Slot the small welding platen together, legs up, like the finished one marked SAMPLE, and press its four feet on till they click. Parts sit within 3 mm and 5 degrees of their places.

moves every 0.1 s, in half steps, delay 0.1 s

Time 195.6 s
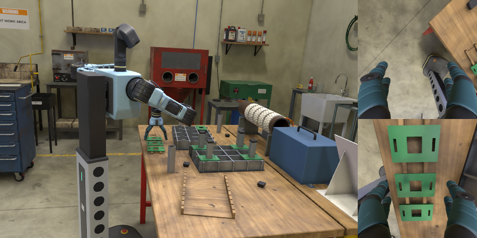C514 R469638664501600500599499515112t519435631i519565631m481565631r481435632e512586601 L394594753500600500586500449112t519566631i519434631m481434631r481566631e335546705

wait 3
R498514496
R496528495498498501500
R494538496
R494540496t500505500i500495500m500495500r500504500
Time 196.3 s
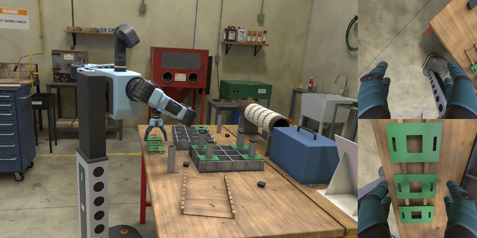C514 R468641663500600500599500516112t519435631i519565631m481565631r481435632e512586601 L394594753500600500586500449112t519566631i519434631m481434631r481566631e335546705

R496538495501500502500
R498534496
R498524496t500504500i500496500m500496500r500503500
Rt500504500i500496500m500496500r500503500
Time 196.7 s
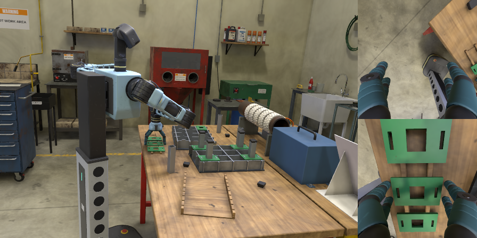C514 R468647663500600499599501516102t519441631i519560631m481560631r481440632e510589600 L394594753500600500586500449112t519566631i519434631m481434631r481566631e335546705

Rt500504500i500496500m500496500
R501500497t500499500i500501500m500501500r500503500
Rt500501500i500499500m500499500r500499500
Rt500514502i500480503m500480503r500518503
Rt500527501i500459500m500460500r500539501
Rt500536499i500446494m500447494r500554495
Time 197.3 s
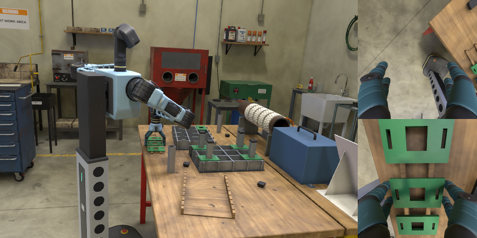C514 R468648663499600500599501516098t519443631i519557631m481557632r481442632e510589600 L394594753500600500586500449112t519566631i519434631m481434631r481566631e335546705

hold
R499496498
R502482499
R506464499500496500500
R517438498500490500500e520468504
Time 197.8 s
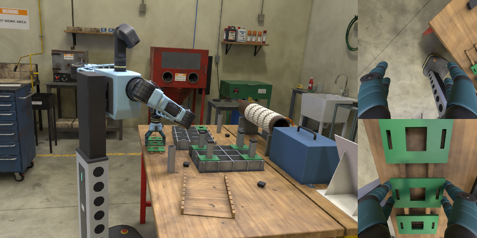C514 R468647663500600500599501516095t519445631i519556632m481556632r481445632e510589600 L394594753500600500586500449112t519566631i519434631m481434631r481566631e335546705

R529416500500482500500
R550404503500472500500
R570402502500464500500
R584420504500458500500
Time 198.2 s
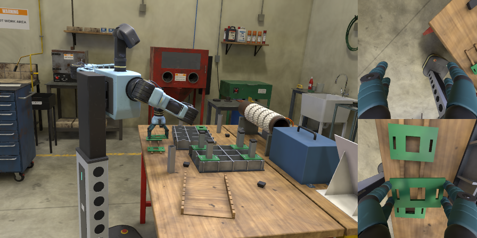C514 R475632664500600500596500529095t519445631i519556632m481556632r481445632e516581599 L394594753500600500586500449112t519566631i519434631m481434631r481566631e335546705

R590442503500454500500
R593466504500452500500
R593480504500450500500
R594490506500450500500
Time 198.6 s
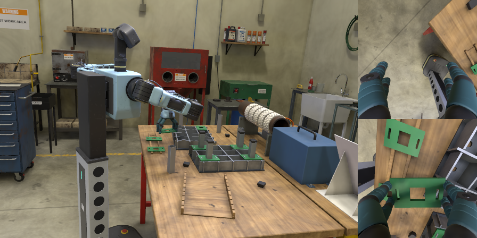C514 R488625665499600500587501550095t519445631i519556632m481556632r481445632e520576596 L394594753500600500586500449112t519566631i519434631m481434631r481566631e335546705

R594494506502450499500
R596498505501450497500
R595498503501450497500
R593498504501452497500
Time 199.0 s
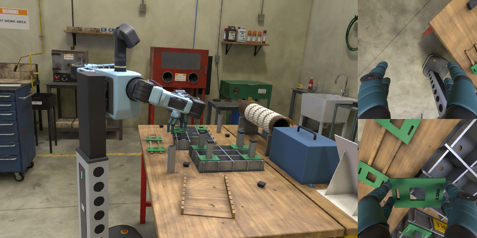C514 R503625666499600500569501572095t519445631i519556632m481556632r481445632e522573592 L394594753500600500586500449112t519566631i519434631m481434631r481566631e335546705

R593496504502452499500
R593496504500452500500e507478497
R593498504500450500500e505478506
R594498506501450497500
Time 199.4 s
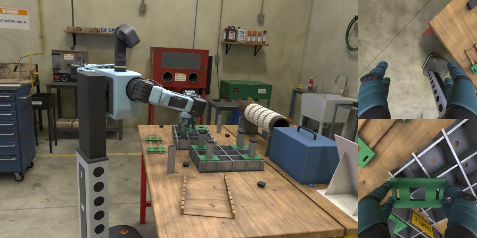C514 R518625667499600500547501588095t519445631i519556632m481556632r481445632e524570591 L394594753500600500586500449112t519566631i519434631m481434631r481566631e335546705

R593498504502450499500
R593496504502450499500
R593498504502450499500
R593500504501452497500
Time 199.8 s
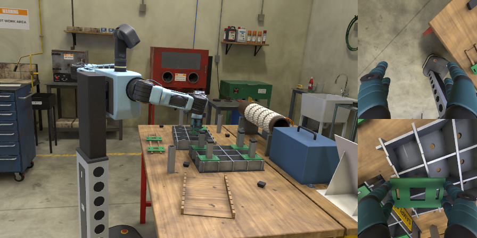C514 R533625669499600500521501598095t519445631i519556632m481556632r481445632e524567592 L394594753500600500586500449112t519566631i519434631m481434631r481566631e335546705

R588506504501454497500
R572518503501462497500m500447494r500550495
R554532501501472497500
R530538499501482497500
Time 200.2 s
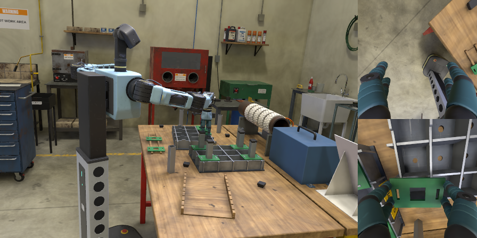C514 R547627670499600500497500600095t519445631i519556632m481556632r481445632e523566597 L394594753500600500586500449112t519566631i519434631m481434631r481566631e335546705

R515534499
R505522497
hold
hold
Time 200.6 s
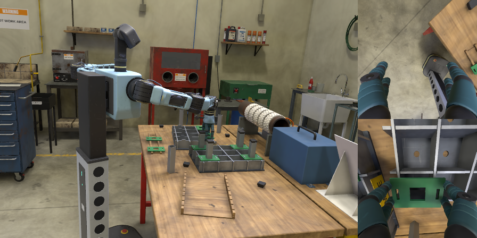C514 R550632670499600500491500600095t519445631i519556632m481556632r481445632e521568599 L394594753500600500586500449112t519566631i519434631m481434631r481566631e335546705

hold
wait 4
R497502495
R496506491
R496508491499500498500
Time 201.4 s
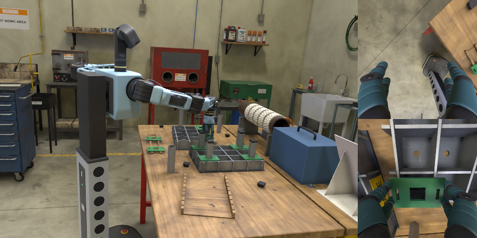C514 R550633670500600500491500600095t519445631i519556632m481556632r481445632e521568599 L394594753500600500586500449112t519566631i519434631m481434631r481566631e335546705

R497508493
R500508496
R498510496
R499506498
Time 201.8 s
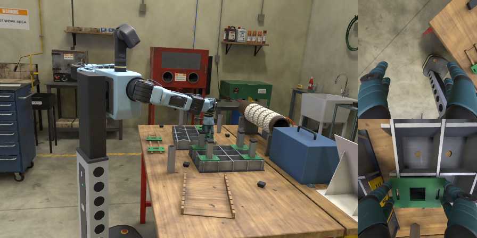C514 R550635669500600499491501600095t519445631i519556632m481556632r481445632e521569598 L394594753500600500586500449112t519566631i519434631m481434631r481566631e335546705

R498504501
hold
R497500504
hold
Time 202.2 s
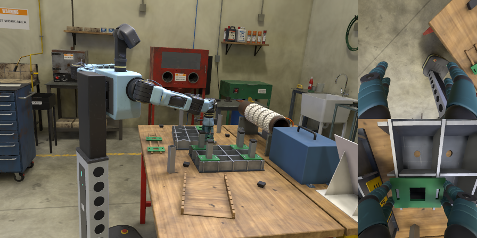C514 R550636670500600499491501600095t519445631i519556632m481556632r481445632e521570599 L394594753500600500586500449112t519566631i519434631m481434631r481566631e335546705

R498500501
R498502496
R500504496
R499506494
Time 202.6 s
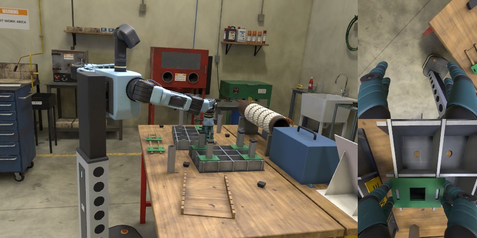C514 R549636670500600499491501600095t519445631i519556632m481556632r481444632e520570600 L394594753500600500586500449112t519566631i519434631m481434631r481566631e335546705

R499506494
hold
hold
hold
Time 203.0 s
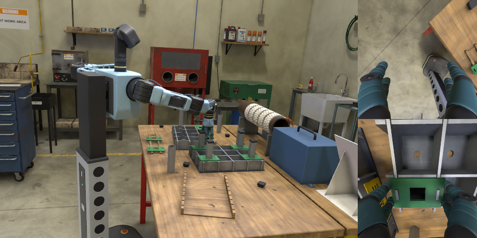C514 R549637669500600500491500600095t519445631i519556632m481556632r481445632e520570599 L394594753500600500586500449112t519566631i519434631m481434631r481566631e335546705

Rt500535499
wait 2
Rt500518501i500472501m500473501r500526501 L513496489500496500500
R501498497t500499500i500499500m500499500r500499500 L529496482500492500500
Rt500498500i500502500m500502500r500498500 L552506469500488500500
R501494497t500496500i500504500m500504500r500496500 L570520460500482500500
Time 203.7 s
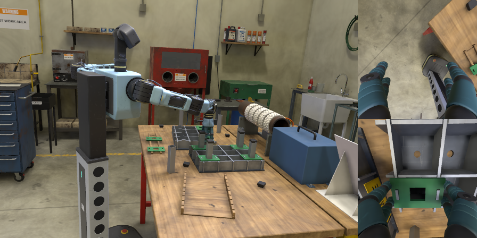C514 R549637669500600500491501600097t519444631i519557631m481557631r481444632e520570599 L396594752500600500587500450112t519566631i519434631m481434631r481566631e335546705

R500482496t500493500i500506500m500506500r500494500 L588536447500478500500
R499464494t500493500i500506500m500507500r500493500 L598546435500474500500
R498438486t500496500i500503500m500503500r500496499e516470479 L602552427500472500500
R497414475501502502500r500499499e524460466 L604554421499472498500
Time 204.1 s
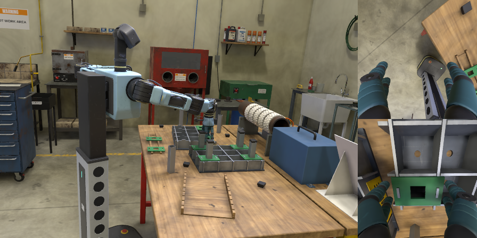C514 R550634669501600500491500600112t519436631i519564631m481565631r481436632e522568598 L411600743499600500592501462112t519566631i519434631m481434631r481566631e342547714

R497394457501506502500 L602554416499472498500
R496384440501508502500 L600554412501472497500t500499501i500502501m500502501r500498501
R494382423498510501500 L598552409501472497500t500499500i500501500m500501500r500499500
R493390412498512501500 L595552406501472497500
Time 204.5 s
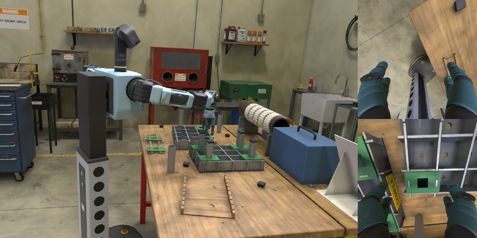C514 R549620664501600500493500600112t519436631i519564631m481564631r481436631e525563591 L425608732499600500597501475112t519566631i519434631m481434631r481566631e350549722

R493412393498516501500 L591550403499474498500
R492440377499518503500 L589550400499474498500
R490466363499520503500 L587550399499474498500e616544542
R491482356499520503500 L585550395499474498500e626542533
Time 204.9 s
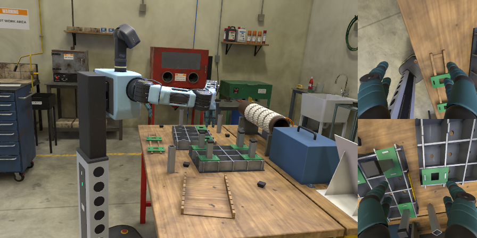C514 R548605649501600501501499600112t519436631i519564631m481564631r481436631e529558575 L440617718499600500599501490112t519565631i519435631m481435631r481565631e365556731

R490490354499520503500 L581548392501474497500e630544522
R489492352496520502500 L577548392501474497500
R488494355497522504500 L569548398501476497500
R488494355496522502500 L560548407499480498500
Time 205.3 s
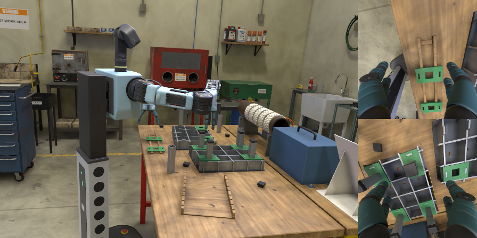C514 R547602627501600501512499599112t519436631i519564631m481564631r481436631e526558553 L454625701500600500600500505112t519565631i519435631m481435631r481565631e386563735

R488494355499522503500 L545548427499484498500
R488494355498520501500 L530548448499488498500
R486494356499520503500 L517544470
R486492356498522501500 L507538483
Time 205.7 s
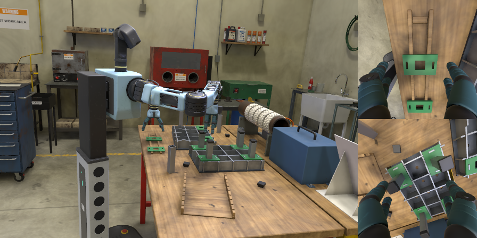C514 R545602604501600501524499597112t519436631i519564631m481564631r481436631e517555532 L463633688500600500599500515112t519565631i519435631m481435631r481565631e401571733

R486492356498522501500
R488492355498522501500 L499512498
R488494355499520503500e397474428
R489494357498520501500e398482440
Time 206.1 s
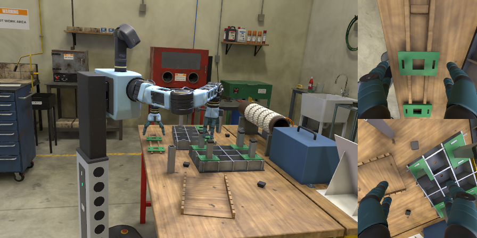C514 R544601578501600501536499593112t519436631i519564631m481564631r481436631e497549513 L464638685500600500599500516112t519565631i519435631m481435631r481565631e404573732

R488494364498520501500
R489494375498520501500
R489494394498516501500
R490496414498512501500
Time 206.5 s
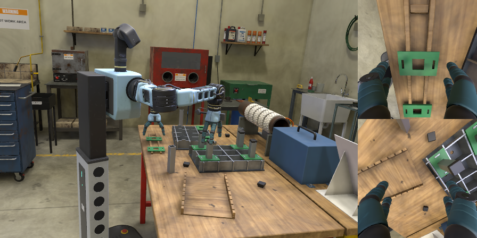C514 R542600558500600501545499589112t519436631i519564631m481564631r481436631e485547507 L464638685500600500599500516112t519565631i519435631m481435631r481565631e403573732

R492496437498510501500
R494496454
R495496471
hold
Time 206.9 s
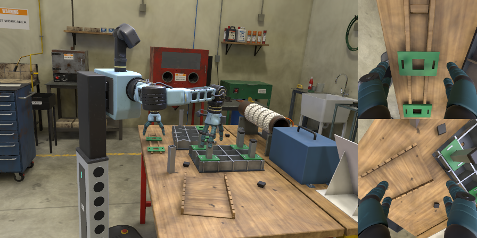C514 R541599546500600500550500586112t519436631i519564631m481564631r481436631e477546505 L464638685500600500599500516112t519565631i519435631m481435631r481565631e403573732

hold
hold
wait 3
R496498502 L496500502
R495498504 L495500504
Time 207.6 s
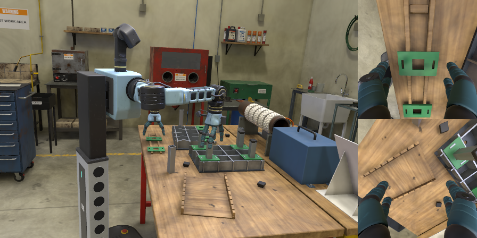C514 R541599545499600500551500586112t519436631i519564631m481564631r481436631e476545505 L464638685500600500599500516112t519565631i519435631m481435631r481565631e403573732

hold
hold
hold
hold
hold
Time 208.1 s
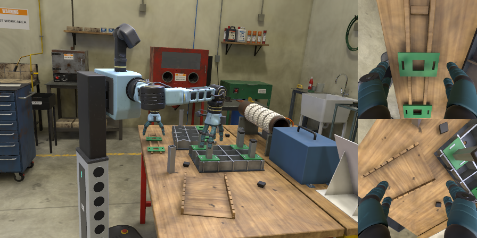C514 R541599545499600500551500586112t519436631i519564631m481564631r481436631e476545505 L464638686500600500599500516112t519565631i519435631m481435631r481565631e403573732

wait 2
L499514503
L500530504
L501542506
L500544504t500495500i500505500m500505500r500495500
L499540503
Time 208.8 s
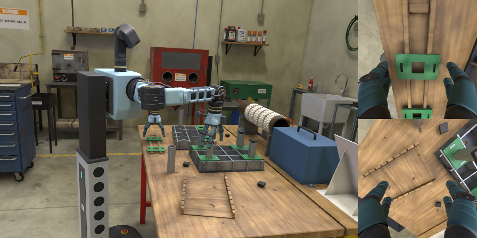C514 R541599545499600500551500586112t519436631i519564631m481564631r481436631e476545505 L464642687500600500599500516112t519565631i519435631m481435631r481565631e403575731

L498536501t500495500i500505500m500505500r500495500
L498524501500500500500t500495500i500504500m500504500r500496500
Lt500495500i500505500m500505500r500495500
Lt500495500
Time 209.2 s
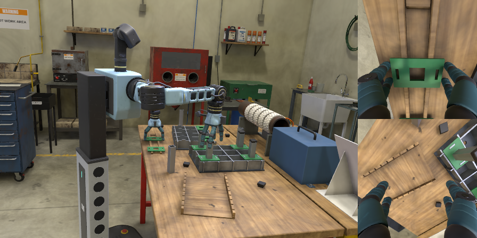C514 R541599545499600500551500586112t519436631i519564631m481564631r481436631e476545505 L464647687500600500599500516102t519559631i519441631m481441631r481559631e403577731

Lt500499500i500501500m500501500r500499500
Lt500487502i500520503m500520503r500481503
Lt500474502i500540501m500540501r500461501
Lt500464500i500554495m500554495r500447495
Lt500465499r500448494
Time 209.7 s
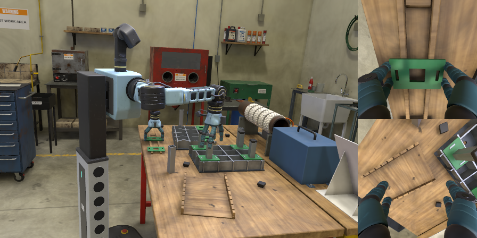C514 R541599545499600500551500586112t519436631i519564631m481564631r481436631e476545505 L464648687500600500599500516096t519556631i519444632m481444632r481556632e403577731

hold
L496498500
L498482501
L502462504500496500500
L513438514500486500500
L523426525500474500500
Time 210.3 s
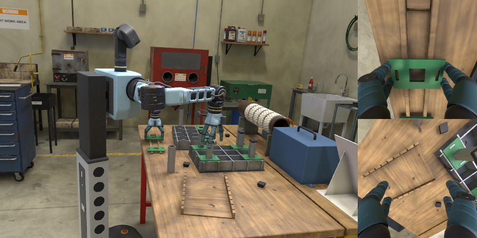C514 R541599545499600500551500586112t519436631i519564631m481564631r481436631e476545505 L464645687500600500599500517095t519555631i519444632m481444632r481555632e403576731

L534424535500462500500
L540430541500456500500
L546440545502452499500
L547450546502450499500
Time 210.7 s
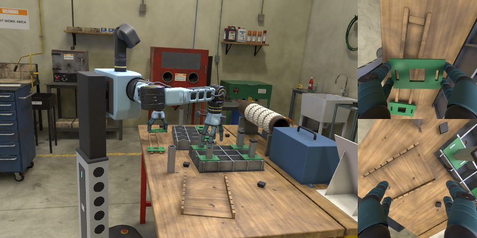C514 R541599545499600500551500586112t519436631i519564631m481564631r481436631e476545505 L470633692500600500593500537095t519555631i519444632m481444632r481555632e404572732

L547460546500448500500
L547468546500448500500
L547472546500448500500
L547478546502448499500
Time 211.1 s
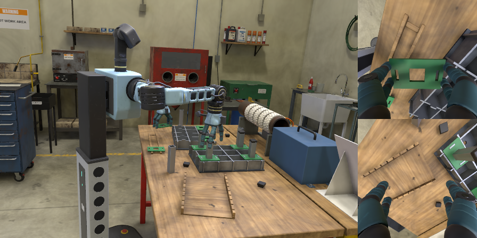C514 R541599545500600500551500586112t519436631i519564631m481564631r481436631e476545505 L478627700499600500579501562095t519555631i519444632m481444632r481555632e408570732

L547484546502448499500
L547490546502448499500
L545492547502448499500
L547494546501450497500
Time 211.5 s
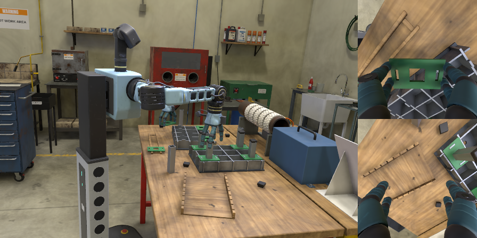C514 R541599545500600500551500586112t519436631i519564631m481564631r481436631e476545505 L486625707499600500558501582095t519555631i519444632m481444632r481555632e413570731

L545496547501450497500
L547498546501448497500
L547498546502448499500
L547498546502448499500
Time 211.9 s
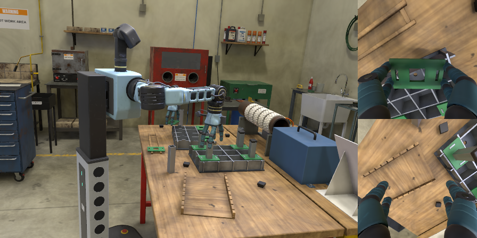C514 R541599545500600500551500586112t519436631i519564631m481564631r481436631e476545505 L494625715499600500532501595095t519555631i519444632m481444632r481555632e418570729

L547500546502450499500
L544504545502450499500
L537516540502456499500
L529530533502464499500
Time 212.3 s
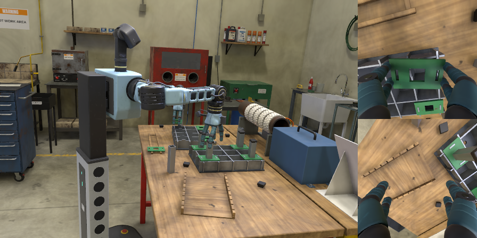C514 R541599545500600500551500586112t519436631i519564631m481564631r481436631e476545505 L502625722499600500504500600095t519555631i519444632m481444632r481555632e425569726

L518538520501478497500
L510538511501488497500
L503526505
hold
